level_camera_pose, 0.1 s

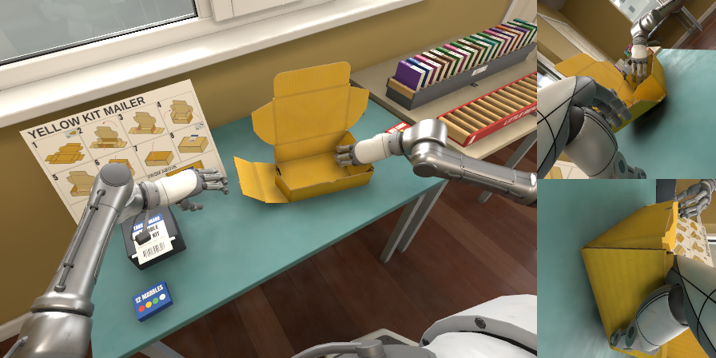R 210 620 636, -26 64 73, -94 1 -34, 39, tips 15 29 136, 24 88 135, 8 81 135, -13 67 129. L -186 567 448, 31 87 38, -81 46 -37, 65, tips 12 -10 134, 25 -92 135, 6 -92 135, -11 -92 131. Base. Camera 649, -5 75 66, 100 7 0
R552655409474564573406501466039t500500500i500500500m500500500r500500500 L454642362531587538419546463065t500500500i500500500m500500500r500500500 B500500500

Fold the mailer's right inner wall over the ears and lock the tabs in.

R553657409473559576406500466025t501504497m500506500r500506500 Lt500501500
